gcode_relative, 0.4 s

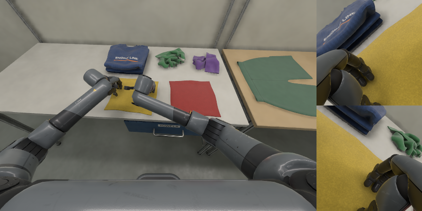R 603 65 839, 1 1 -100, 99 -14 1, 40, tips 17 17 124, 26 73 125, 6 74 125, -15 74 121. L 633 257 839, 1 0 -100, -99 13 -1, 42, tips 16 -17 124, 26 -75 124, 6 -75 125, -15 -74 121. Base. Head 0 55. Camera 120 0 1402, 58 0 -82, 0 -100 0

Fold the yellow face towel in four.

T1 G91 G1 X0.0 Y0.0 Z0.0 A0.0 B0.0 C0.0 S24.8
T1 M100 (thumb) -0.1 3.8 -0.1
T1 M100 (index) -0.5 -5.8 -1.0
T1 M100 (middle) 0.0 -5.9 -0.1
T1 M100 (ring) 0.5 -5.8 0.0
T2 G91 G1 X0.0 Y0.0 Z0.0 A0.0 B0.0 C0.0 S28.8
T2 M100 (thumb) 0.8 -2.4 0.1
T2 M100 (index) -0.4 4.1 0.0
T2 M100 (middle) 0.0 5.4 -0.2
T2 M100 (ring) 0.5 4.8 0.0
